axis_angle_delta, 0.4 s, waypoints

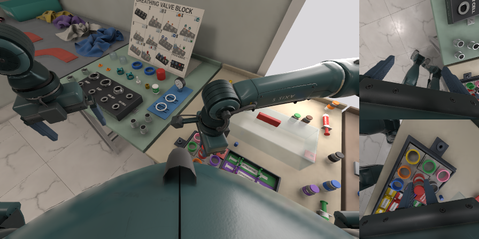R 308 -77 909, 0 1 -100, 98 18 0, 23. L 325 269 998, -1 1 -100, 41 -91 -1, 110. Base. Head 0 52. Camera 104 0 1316, 62 0 -79, 0 -100 0

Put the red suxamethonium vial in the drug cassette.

right position: 0.0 0.0 -0.9; gripper: 1.8
left position: 0.0 0.0 0.0
base: 0.0 0.0 0.0
head: 0.0 -0.1
